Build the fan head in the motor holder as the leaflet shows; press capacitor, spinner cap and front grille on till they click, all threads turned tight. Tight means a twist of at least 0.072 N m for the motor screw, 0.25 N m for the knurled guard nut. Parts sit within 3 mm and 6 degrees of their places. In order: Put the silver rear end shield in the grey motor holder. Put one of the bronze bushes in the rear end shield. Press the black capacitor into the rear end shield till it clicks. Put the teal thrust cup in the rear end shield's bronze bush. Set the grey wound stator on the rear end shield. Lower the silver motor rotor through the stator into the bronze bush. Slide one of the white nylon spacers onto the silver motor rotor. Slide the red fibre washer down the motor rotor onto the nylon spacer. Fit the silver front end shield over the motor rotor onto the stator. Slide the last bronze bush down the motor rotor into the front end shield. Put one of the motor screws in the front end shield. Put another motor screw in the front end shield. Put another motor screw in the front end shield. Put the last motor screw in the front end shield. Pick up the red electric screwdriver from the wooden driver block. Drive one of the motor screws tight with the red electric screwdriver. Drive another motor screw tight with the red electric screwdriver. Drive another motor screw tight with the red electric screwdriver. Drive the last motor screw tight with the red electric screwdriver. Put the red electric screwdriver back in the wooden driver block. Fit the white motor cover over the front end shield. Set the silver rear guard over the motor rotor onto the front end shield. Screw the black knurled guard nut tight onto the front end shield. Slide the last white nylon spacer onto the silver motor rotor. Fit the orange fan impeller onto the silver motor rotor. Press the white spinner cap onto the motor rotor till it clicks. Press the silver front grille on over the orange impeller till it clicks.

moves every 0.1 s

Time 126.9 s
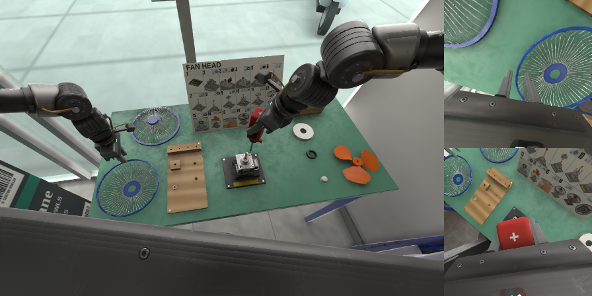C558 R527614338460588524551500586042e613537312 L406662336500600500531500405024e367557305

R500508499
R500507499
R500507499
R500509500
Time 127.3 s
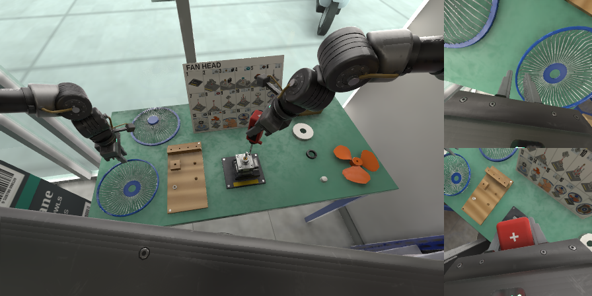C558 R527616338460588524551500586042e613538313 L406662336500600500531500405024e367557306

hold
hold
hold
hold
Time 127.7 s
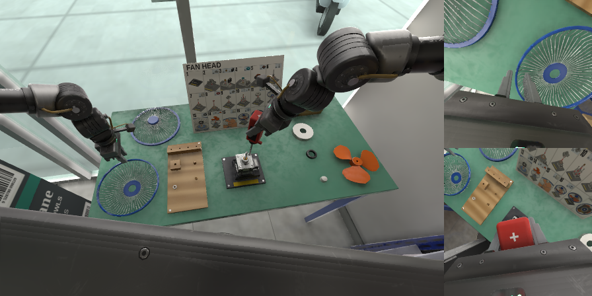C558 R527616338460588524551500586042e613538313 L406662336500600500531500405024e368557306

L500500501
hold
hold
hold
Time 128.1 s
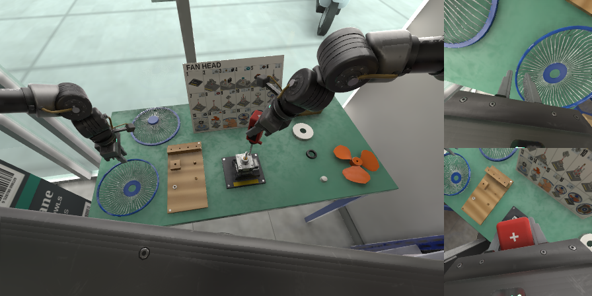C558 R527616338460588524551500586042e613539313 L406662336500600500531500405024e367557306

hold
hold
hold
hold
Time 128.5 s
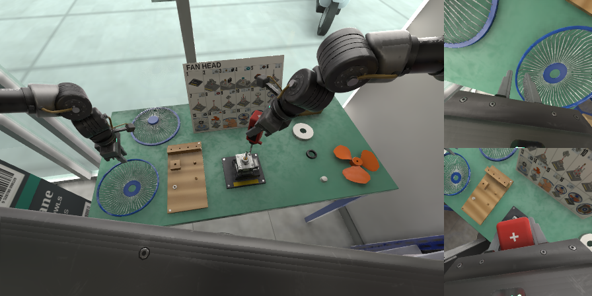C558 R527616338460588524551500586042e613539313 L406662336500600500531500405024e367557306

hold
hold
hold
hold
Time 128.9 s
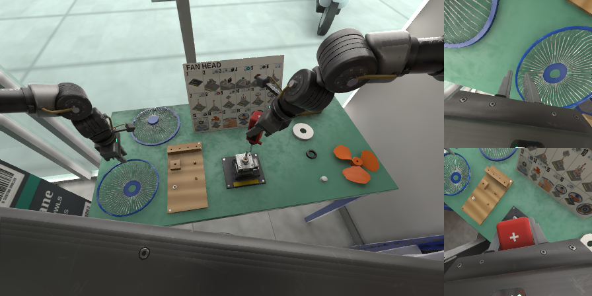C558 R527617338460588524551500586042e613539313 L406662336500600500531500405024e367557305

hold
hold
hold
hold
